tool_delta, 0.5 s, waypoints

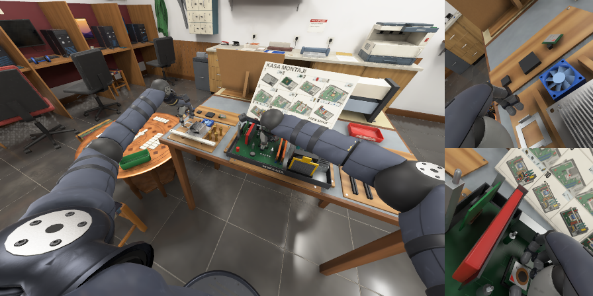R 187 445 499, 0 100 1, 43 -1 90, 19, tips 17 23 106, 17 71 107, 6 44 67, -10 40 60, -21 40 54. L -187 422 677, -1 100 0, -42 0 -91, 60, tips 15 -9 124, 23 -84 125, 6 -85 126, -10 -40 66, -21 -39 60. Base. Camera 1262, 0 68 73, 100 0 0

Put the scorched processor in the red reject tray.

R500500462499500500485t499503499i501496499m500501498r499502498l500501498 L500500500500500500499t500500500i500500500m500500500r500500499l501500500 B500500500
